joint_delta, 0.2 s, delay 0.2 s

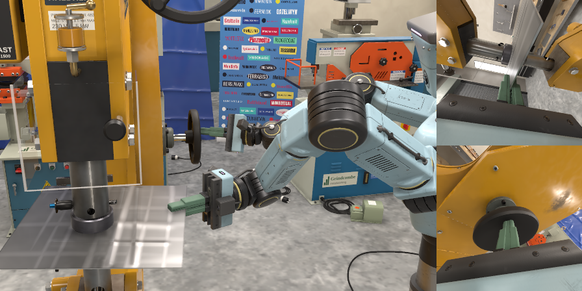R joints 104 -3 -124 67 4 -44 -121, 690 98 1171, 94 34 -3, 17 -38 91, 0. L joints -26 133 -5 125 27 -96 49, 411 572 1195, 42 91 0, 0 0 -100, 1. Torso joints 329. Camera -142 1220 1647, 54 -77 -35, -82 -58 1

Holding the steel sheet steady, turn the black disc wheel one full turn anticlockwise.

R455478496462467509517500 L497499500494498506499499
